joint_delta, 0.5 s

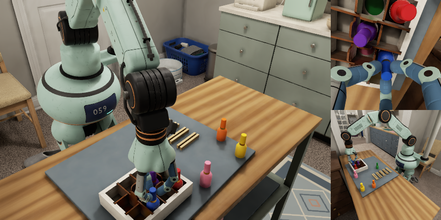R joints 19 43 72 3 57 -7, 573 -205 95, 2 -1 -100, 97 -24 3, 17, tips 0 -15 146, 13 8 146, -16 9 146. Torso joints 278. Base. Camera 880 -487 586, -58 60 -55, 71 70 1

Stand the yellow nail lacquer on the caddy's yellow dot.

R491477500498523504511t500493500i506503500m497502500 B500500500
